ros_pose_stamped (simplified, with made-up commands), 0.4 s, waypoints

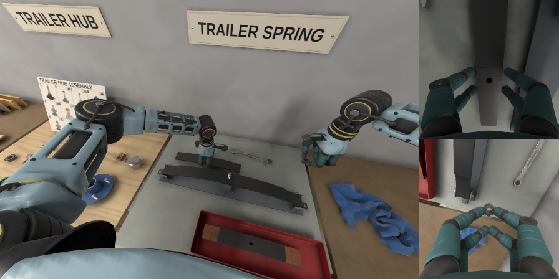R 472 -268 191, 0 0 -100, 96 28 0, 12, tips 19 -14 130, 19 14 130, -19 5 127, -19 -7 128. L 486 116 29, 0 0 -100, -100 0 0, 47, tips 19 32 130, 19 -31 131, -19 -31 131, -19 31 131. Base. Camera 130 18 609, 63 15 -76, 23 -97 0
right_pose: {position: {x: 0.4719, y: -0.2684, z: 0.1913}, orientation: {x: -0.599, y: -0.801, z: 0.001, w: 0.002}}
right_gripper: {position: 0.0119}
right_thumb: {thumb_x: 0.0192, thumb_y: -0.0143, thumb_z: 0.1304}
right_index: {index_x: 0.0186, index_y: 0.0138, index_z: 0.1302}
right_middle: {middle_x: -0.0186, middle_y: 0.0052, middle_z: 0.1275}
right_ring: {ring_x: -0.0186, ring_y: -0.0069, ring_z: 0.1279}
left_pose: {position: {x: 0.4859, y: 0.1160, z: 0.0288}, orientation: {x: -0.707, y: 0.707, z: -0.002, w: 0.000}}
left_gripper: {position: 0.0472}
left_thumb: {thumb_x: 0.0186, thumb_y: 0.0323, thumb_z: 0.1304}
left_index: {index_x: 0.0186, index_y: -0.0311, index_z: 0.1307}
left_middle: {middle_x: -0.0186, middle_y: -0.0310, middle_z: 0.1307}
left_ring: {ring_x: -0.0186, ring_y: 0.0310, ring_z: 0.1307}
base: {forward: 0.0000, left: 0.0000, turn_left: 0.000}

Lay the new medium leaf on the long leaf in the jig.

right_pose: {position: {x: 0.4720, y: -0.2687, z: 0.1912}, orientation: {x: -0.599, y: -0.801, z: 0.001, w: 0.002}}
right_gripper: {position: 0.0000}
right_thumb: {thumb_x: 0.0195, thumb_y: -0.0063, thumb_z: 0.1274}
right_index: {index_x: 0.0176, index_y: -0.0002, index_z: 0.1242}
right_middle: {middle_x: -0.0186, middle_y: -0.0001, middle_z: 0.1248}
right_ring: {ring_x: -0.0186, ring_y: 0.0000, ring_z: 0.1249}
left_pose: {position: {x: 0.4856, y: 0.1157, z: 0.0257}, orientation: {x: -0.707, y: 0.707, z: -0.001, w: 0.001}}
left_gripper: {position: 0.0407}
left_thumb: {thumb_x: 0.0186, thumb_y: 0.0258, thumb_z: 0.1310}
left_index: {index_x: 0.0186, index_y: -0.0307, index_z: 0.1306}
left_middle: {middle_x: -0.0186, middle_y: -0.0306, middle_z: 0.1306}
left_ring: {ring_x: -0.0186, ring_y: 0.0307, ring_z: 0.1306}
